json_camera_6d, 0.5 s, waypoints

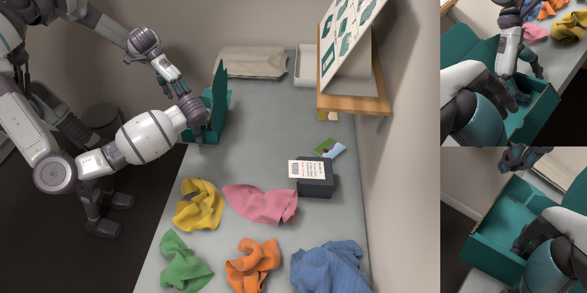R -68 -39 1303, 7 72 69, 23 -69 69, 50, tips 22 23 153, 30 94 154, 6 93 154. L -176 -197 1335, 19 72 67, -76 -32 56, 50, tips 22 -23 153, 30 -94 155, 6 -93 154. Base. Camera 1728, -7 -70 -71
{"right": {"position": [-0.068, -0.039, 1.303], "rotation": [-0.971, -0.113, 0.210, 0.229, -0.687, 0.689], "gripper": 0.050, "thumb": [0.022, 0.023, 0.153], "index": [0.030, 0.094, 0.154], "middle": [0.006, 0.093, 0.154]}, "left": {"position": [-0.176, -0.197, 1.335], "rotation": [-0.619, 0.616, -0.487, -0.761, -0.320, 0.564], "gripper": 0.050, "thumb": [0.022, -0.023, 0.153], "index": [0.030, -0.094, 0.155], "middle": [0.006, -0.093, 0.154]}, "base": [0.000, 0.000, 0.000]}

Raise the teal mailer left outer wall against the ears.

{"right": {"position": [-0.074, -0.050, 1.313], "rotation": [-0.971, -0.115, 0.208, 0.234, -0.618, 0.750], "gripper": 0.051, "thumb": [0.022, 0.023, 0.153], "index": [0.030, 0.093, 0.155], "middle": [0.006, 0.093, 0.154]}, "left": {"position": [-0.127, -0.266, 1.402], "rotation": [-0.558, 0.636, -0.533, -0.830, -0.437, 0.347], "gripper": 0.050, "thumb": [0.022, -0.023, 0.153], "index": [0.030, -0.093, 0.155], "middle": [0.006, -0.094, 0.154]}, "base": [0.000, 0.000, 0.000]}
